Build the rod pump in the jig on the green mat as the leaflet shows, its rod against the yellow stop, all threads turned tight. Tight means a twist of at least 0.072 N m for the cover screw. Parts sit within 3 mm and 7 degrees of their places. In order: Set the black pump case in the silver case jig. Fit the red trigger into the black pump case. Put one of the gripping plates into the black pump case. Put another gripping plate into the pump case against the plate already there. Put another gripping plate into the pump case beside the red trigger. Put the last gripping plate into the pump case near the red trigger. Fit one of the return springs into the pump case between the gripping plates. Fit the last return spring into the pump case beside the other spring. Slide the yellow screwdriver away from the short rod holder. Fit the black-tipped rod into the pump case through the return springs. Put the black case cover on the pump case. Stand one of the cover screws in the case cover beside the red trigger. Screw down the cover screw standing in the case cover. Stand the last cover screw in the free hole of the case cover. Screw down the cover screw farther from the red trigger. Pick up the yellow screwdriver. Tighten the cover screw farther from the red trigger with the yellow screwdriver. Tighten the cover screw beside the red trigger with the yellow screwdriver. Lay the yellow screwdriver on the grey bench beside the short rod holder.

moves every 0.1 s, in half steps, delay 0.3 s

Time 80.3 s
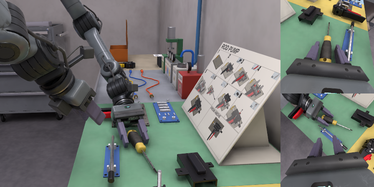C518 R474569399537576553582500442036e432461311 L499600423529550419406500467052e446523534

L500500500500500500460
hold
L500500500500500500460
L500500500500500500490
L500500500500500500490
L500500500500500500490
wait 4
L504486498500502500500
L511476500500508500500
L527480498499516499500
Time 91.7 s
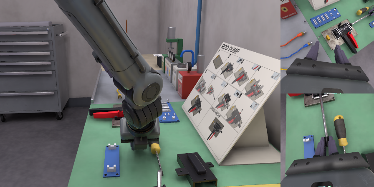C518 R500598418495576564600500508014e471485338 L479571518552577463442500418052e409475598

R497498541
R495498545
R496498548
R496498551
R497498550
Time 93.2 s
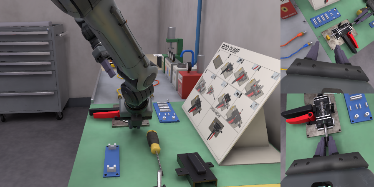C518 R497598454495576564600500508014e479495357 L479571518552577463442500418052e409475598

R502498507
hold
hold
R502500507500500500516
hold
hold
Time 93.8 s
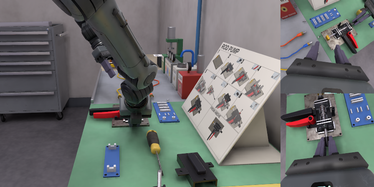C518 R496598456495576564600500508014e479495358 L479571517552577463442500418052e409475598

hold
hold
hold
R498488496
R501462496
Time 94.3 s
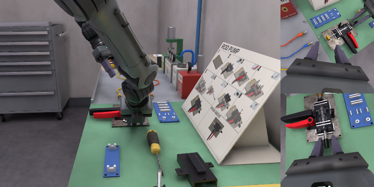C518 R497598457495576564600500508030e479495358 L479571518552577463442500418052e409475598

R514450480
R530454451500498500500e506456462
R541464431
R545472424501496501500
R548480421501496501500
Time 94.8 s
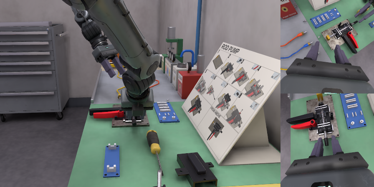C518 R500589451495576564600500509030e480489352 L479571518552577463442500418052e409475598

R549486420500496500500
R549488420500496500500
R550490418
R549492417501496501500
R547492418
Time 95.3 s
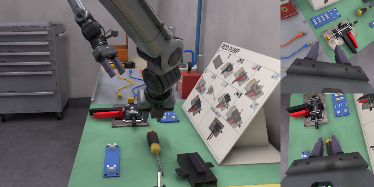C518 R512583429492576565599500512030e478480343 L479571518552577463442500418052e409475598

R550492418500496500500
R549494420
R548498424500498500500
R545504427500496500500
R542508432
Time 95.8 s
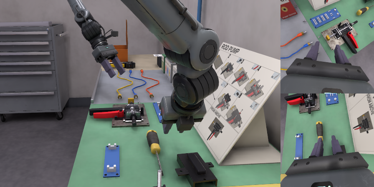C518 R526581406490575565599500515030e478475341 L479571518552577463442500418052e409475598

R539512438500498500500
R529512453500498500500
R515506476 L500500500
R505504491
R501502496500500500500
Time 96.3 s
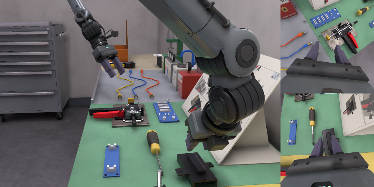C518 R536583388488575565598500518030e483477347 L479571518552577463442500418052e409475598

hold
hold
hold
R496518516500500500510
R494536530
R490542534
